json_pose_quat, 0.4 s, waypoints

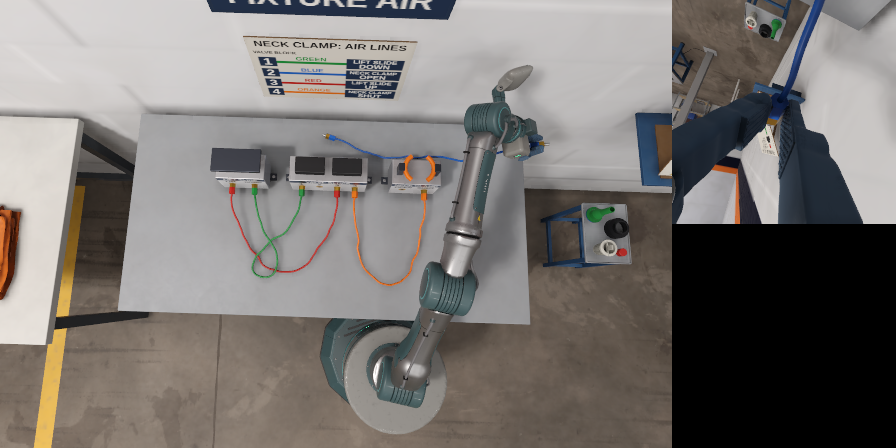R 526 -512 320, -18 -72 -67, 97 -24 1, 14. Base. Camera 332 99 1310, 16 -6 -99, -33 -95 0
{"arm": {"position": [0.526, -0.512, 0.320], "rotation": [0.254, 0.721, 0.560, -0.320], "gripper": 0.014}, "base": [0.000, 0.000, 0.000]}

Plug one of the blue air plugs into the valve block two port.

{"arm": {"position": [0.532, -0.526, 0.423], "rotation": [0.368, 0.564, 0.675, -0.301], "gripper": 0.000}}
